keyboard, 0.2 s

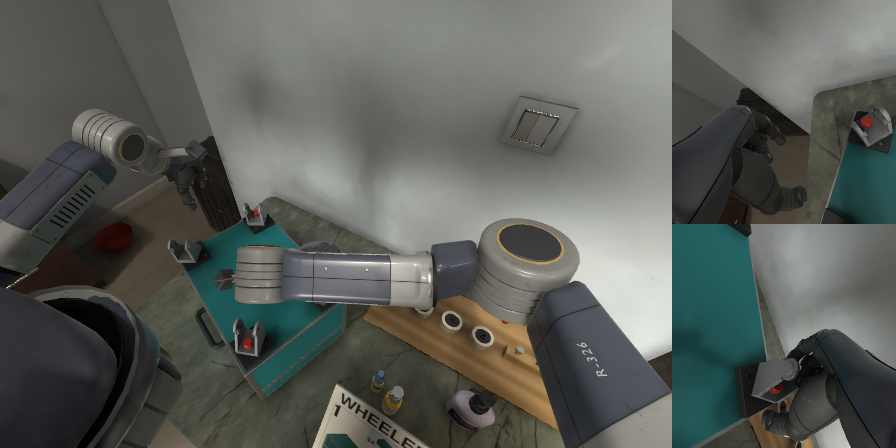R -22 516 313, 35 93 -4, 10 0 100, 36, tips 15 12 124, 15 82 125, 7 44 72, -10 41 64, -21 39 59. L -308 440 496, 0 100 0, -2 0 -100, 36, tips 16 -11 125, 15 -82 125, 6 -43 74, -10 -40 66, -22 -39 59. Base. Camera 741, 0 74 68, 100 0 0

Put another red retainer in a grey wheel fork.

R> ring 0 -1 2
